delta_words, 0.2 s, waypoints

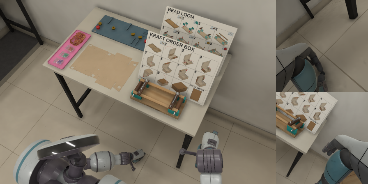R 242 1111 376, -1 100 0, 47 0 88, 119, tips 21 -14 152, 30 130 154, 6 130 155. L -83 2055 631, 0 100 0, -74 0 -67, 2, tips 24 -41 134, 27 -72 136, 9 -55 83. Base. Camera 2068, -4 85 53, 100 5 0

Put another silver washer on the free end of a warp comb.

Rt500500500i500500500 L up 11 close 2t500497499i500503499m500500500 B500500500
